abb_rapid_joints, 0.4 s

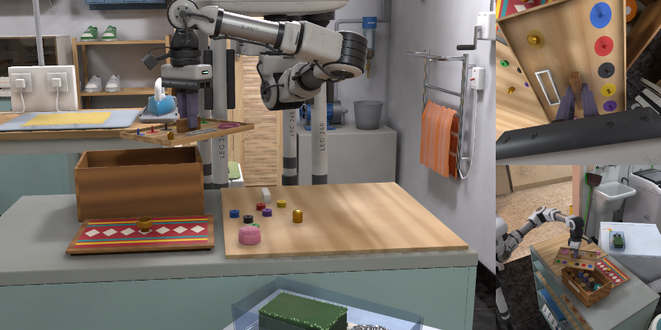R joints -10 106 72 105 69 103 -43, 558 -317 185, 0 1 -100, -84 -55 -1, 14. Torso joints 560. Base. Camera 1835 -526 390, -94 25 -23, 26 97 -2
MoveAbsJ [-10.5,106.1,71.6,105.2,69.2,103.3,-42.7], vmax, fine, tool0;
g_MoveTo 13.5;
Set_torso [560.5];
Set_base [0.0,0.0,0.0];

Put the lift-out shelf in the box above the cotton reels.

MoveAbsJ [-4.0,108.1,73.3,99.7,69.3,102.7,-25.7], vmax, fine, tool0;
g_MoveTo 0.0;
Set_torso [561.3];
